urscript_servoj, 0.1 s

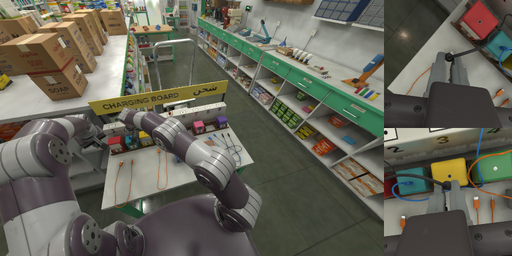R joints -36 42 28 42 -24 46 49, 600 128 193, 49 0 -87, 1 -100 1, 11. L joints 14 1 46 76 -13 35 28, 512 329 233, 33 21 -92, 54 -84 0, 10. Torso joints 697. Base. Camera 19 -20 771, 64 -19 -74, -29 -96 0
servoj([-0.6367, 0.7394, 0.4815, 0.7369, -0.4219, 0.8032, 0.8615]) # right
rq_move(226) # right
servoj([0.2358, 0.0188, 0.8045, 1.3349, -0.2309, 0.6147, 0.4949]) # left
rq_move(227) # left
set_torso([0.697])
set_base([0.000, 0.000, 0.0000])

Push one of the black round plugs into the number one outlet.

servoj([-0.6257, 0.8170, 0.4974, 0.7016, -0.4525, 0.7300, 0.8914]) # right
rq_move(254) # right
servoj([0.2373, 0.0160, 0.8041, 1.3378, -0.2273, 0.6151, 0.4905]) # left
rq_move(255) # left
set_base([0.000, 0.000, 0.0002])
